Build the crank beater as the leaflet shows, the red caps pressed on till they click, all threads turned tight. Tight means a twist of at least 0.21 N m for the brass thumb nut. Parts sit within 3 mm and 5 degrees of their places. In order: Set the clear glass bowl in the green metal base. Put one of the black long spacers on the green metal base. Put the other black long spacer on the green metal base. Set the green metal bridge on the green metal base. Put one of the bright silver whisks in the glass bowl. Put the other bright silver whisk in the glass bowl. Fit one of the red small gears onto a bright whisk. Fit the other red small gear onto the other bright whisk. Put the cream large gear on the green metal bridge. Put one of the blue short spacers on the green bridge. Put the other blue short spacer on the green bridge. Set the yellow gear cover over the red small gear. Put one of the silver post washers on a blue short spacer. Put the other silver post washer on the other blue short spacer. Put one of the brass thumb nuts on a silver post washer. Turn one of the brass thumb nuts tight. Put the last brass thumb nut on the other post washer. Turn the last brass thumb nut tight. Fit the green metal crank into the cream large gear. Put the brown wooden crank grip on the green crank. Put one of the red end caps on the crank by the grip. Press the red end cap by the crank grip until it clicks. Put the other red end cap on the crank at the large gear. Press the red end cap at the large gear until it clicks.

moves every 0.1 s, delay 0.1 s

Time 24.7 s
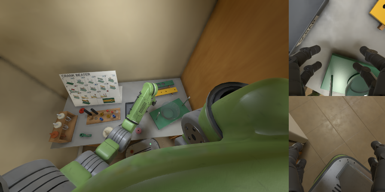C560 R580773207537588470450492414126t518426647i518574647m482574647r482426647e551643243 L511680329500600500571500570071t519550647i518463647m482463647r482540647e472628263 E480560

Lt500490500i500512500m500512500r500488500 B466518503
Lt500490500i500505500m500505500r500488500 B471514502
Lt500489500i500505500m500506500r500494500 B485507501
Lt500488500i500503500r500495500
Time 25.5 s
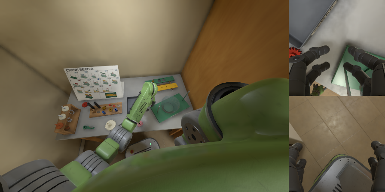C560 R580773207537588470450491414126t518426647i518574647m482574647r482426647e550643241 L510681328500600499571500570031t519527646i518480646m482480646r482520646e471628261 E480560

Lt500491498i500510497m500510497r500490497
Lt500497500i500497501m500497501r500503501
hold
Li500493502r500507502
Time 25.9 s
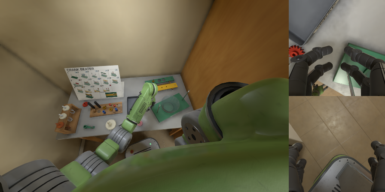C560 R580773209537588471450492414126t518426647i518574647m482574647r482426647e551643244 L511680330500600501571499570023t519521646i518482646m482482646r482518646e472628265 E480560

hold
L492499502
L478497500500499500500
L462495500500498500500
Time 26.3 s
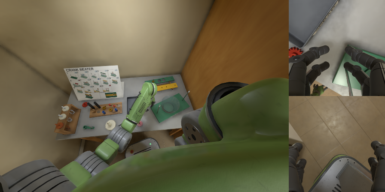C560 R580773208537588470450492414126t518426647i518574647m482574647r482426647e551643242 L509680329500600500571500570029t519522646i518478647m482477647r482523647e471628262 E480560

L451494501500498500500
L446493503500498500500
L445493504500498500500
L445493504500497501500
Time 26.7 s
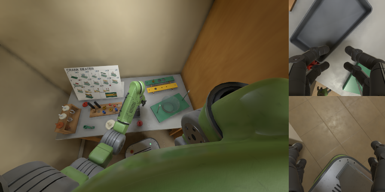C560 R580773208537588471450492414126t518426647i518574647m482574647r482426647e551643243 L489677331501600500569499573029t519522646i518478647m482477647r482523647e464630260 E480560

L445493504
L445493504500498501500
L445493503499497500500
L445494503
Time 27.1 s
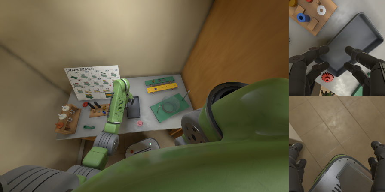C560 R580773208537588471450492414126t518426647i518574647m482574647r482426647e551643243 L467675332501600500566499575029t519522646i518478647m482477647r482523647e456629258 E480560

L444493504500498501500
L445493504500498501500
L445493503500497501500
L446493504500497501500
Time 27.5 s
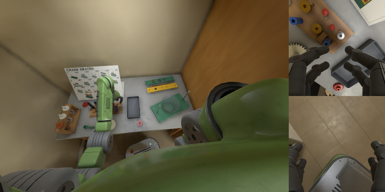C560 R580773208537588471450492414126t518426647i518574647m482574647r482426647e551643243 L445672334501600500564500577029t519522646i518478647m482477647r482523647e450627259 E480560

L446493504500497501500
L445492504
L445493503500498501500
L449493503500498501500
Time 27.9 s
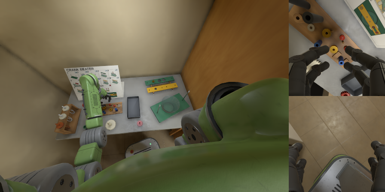C560 R580773208537588471450492414126t518426647i518574647m482574647r482426647e551643243 L422669336501600500561500579029t519522646i518478647m482477647r482523647e443624263 E480560

L457494503500498501500
L470495502
L486498500
hold
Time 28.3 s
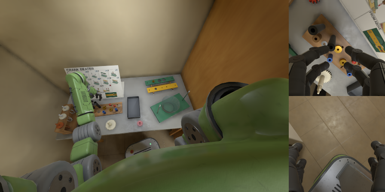C560 R581773208537588471450492414126t518426647i518574647m482574647r482426647e552643243 L407667337500600499559500580029t519522646i518478647m482477647r482523647e436621268 E480560

hold
hold
L501499499500499500500
L500500498500500500500
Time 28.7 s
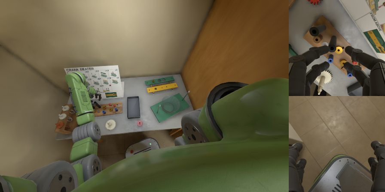C560 R580773208537588471450492414126t518426647i518574647m482574647r482426647e551643243 L406667337500600499559501580029t519522646i518478647m482477647r482523647e435621268 E480560

L500503492501505500500
L499508486501510500500
L500516488501508499500
L500521494
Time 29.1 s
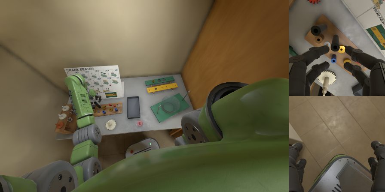C560 R581773208537588471450492414126t518426647i518574647m482574647r482426647e551643243 L406669334500600500566500575029t519522646i518478647m482477647r482523647e436622265 E480560

L500521498
L500515500
L500507500500500501500
L501502500
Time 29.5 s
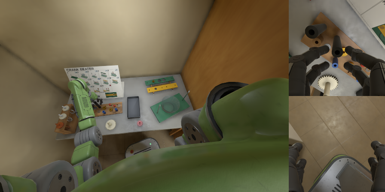C560 R581773208537588471450492414126t518426647i518574647m482574647r482426647e551643243 L406677333501600500567499575029t519522646i518478647m482477647r482523647e436625263 E480560

hold
Lt500498500i500503500m500503500r500497500
Lt500495500i500506500m500505500r500495500
Lm500505500r500495500
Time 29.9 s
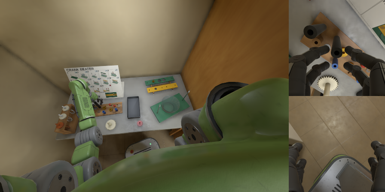C560 R580773208537588471450492414126t518426647i518574647m482574647r482426647e551643243 L406677333500600500567500575026t519521646i518479647m482478647r482521647e436625263 E480560

Lt500495500i500506500m500506500r500494500
Lt500496500i500506500m500505500r500495500
Lt500498500i500501500m500506500r500494500
Lt500501500m500506500r500494500
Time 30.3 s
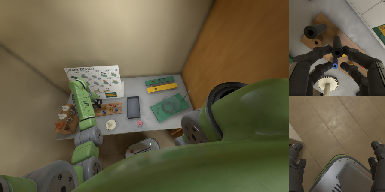C560 R580773208537588471450492414126t518426647i518574647m482574647r482426647e551643243 L406677333500600500567500575017t519517647i518484648m482485647r482515647e437625263 E480560

L500500499m500506500r500494500
Li500501499m500506500r500494500
Lm500506500r500494500
Lt500497499i500505498m500503498r500497498
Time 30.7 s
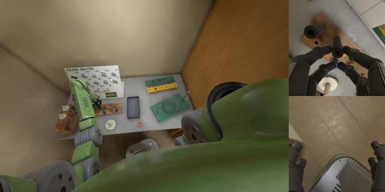C560 R580773208537588471450492414126t518426647i518574647m482574647r482426647e551643243 L406677333500600500567500575018t519518647i518484647m482492647r482508647e437625263 E480560

Lt500493497i500511496m500508495r500492495
Lt500489496i500516494m500514493r500486493
Lt500488495i500517493m500515492r500485492
L500498499m500514493r500486493
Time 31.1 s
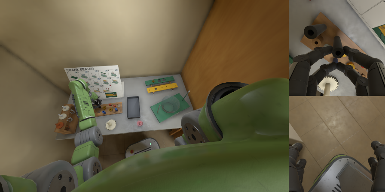C560 R580773208537588471450492414126t518426647i518574647m482574647r482426647e551643243 L406677333500600500567500575014t519516646i518486646m482494645r482505646e437625263 E480560

L500492499t500489496
L500486499
L501483500
L501484499
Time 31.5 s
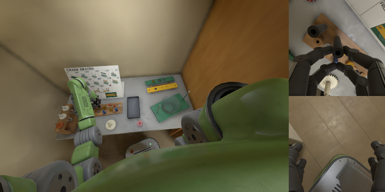C560 R581773208537588471450492414126t518426647i518574647m482574647r482426647e551643243 L406674333500600501567500575014t519516646i518486646m482494645r482505645e436625263 E480560

L501489499
hold
hold
hold
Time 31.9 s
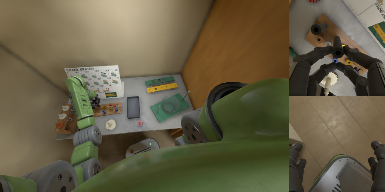C560 R580773208537588471450492414126t518426647i518574647m482574647r482426647e551643243 L406670333500600500567500575014t519516646i518486646m482494645r482505645e436623264 E480560

L514495501500501500500
L529490502500502500500
L543486503500504500500
L551484502500504500500
